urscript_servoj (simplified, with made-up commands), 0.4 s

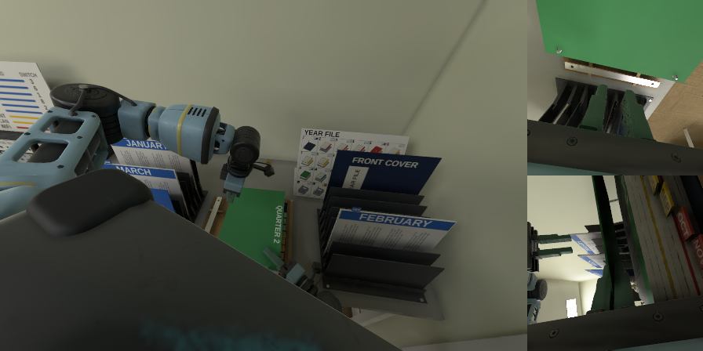R joints 10 1 -40 85 99 -34 -12, 322 152 92, 28 96 -1, 0 -1 -100, 2. L joints 106 54 -111 115 83 -90 -6, 380 317 212, -11 26 -96, -93 -38 0, 21. Torso joints 502. Base. Head 30 45. Camera 105 40 680, 61 35 -71, 50 -87 0
right: servoj([0.1678, 0.0210, -0.6912, 1.4868, 1.7265, -0.6007, -0.2058])
right: rq_move(251)
left: servoj([1.8455, 0.9470, -1.9301, 2.0103, 1.4557, -1.5730, -0.1113])
left: rq_move(205)
set_torso([0.502])
set_base([0.000, 0.000, 0.0000])
set_head([0.5237, 0.7869])

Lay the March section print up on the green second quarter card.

right: servoj([0.1785, 0.0351, -0.7167, 1.4806, 1.6606, -0.5669, -0.1911])
right: rq_move(255)
left: servoj([1.9354, 1.1817, -1.8842, 2.0025, 1.5596, -1.5924, -0.3722])
set_torso([0.503])
set_base([0.000, 0.000, 0.0001])
